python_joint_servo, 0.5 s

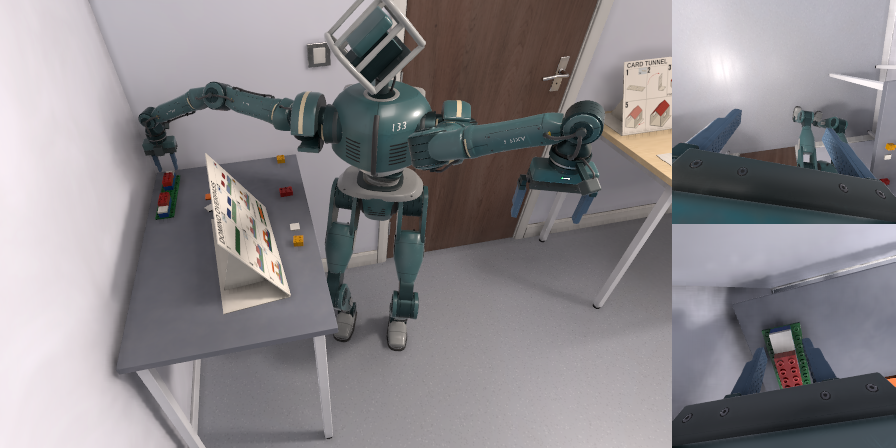R joints 61 108 -123 35 -32 67 -110, -24 -815 61, 0 -1 -100, -38 92 -1, 49. L joints 111 -20 72 85 71 116 107, 424 391 377, 0 0 -100, 0 -100 0, 110. Torso joints 363. Base. Camera 1144 105 947, -72 -16 -67, -20 98 -3
right.servo_j([1.067, 1.882, -2.145, 0.616, -0.555, 1.176, -1.923])
right.gripper.move(0.049)
left.servo_j([1.934, -0.349, 1.256, 1.486, 1.234, 2.016, 1.872])
left.gripper.move(0.110)
torso.move(0.363)
base.move(0.000, 0.000, 0.000)

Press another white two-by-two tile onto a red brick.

right.servo_j([0.709, 2.199, -1.681, 1.226, -0.731, 1.049, -1.798])
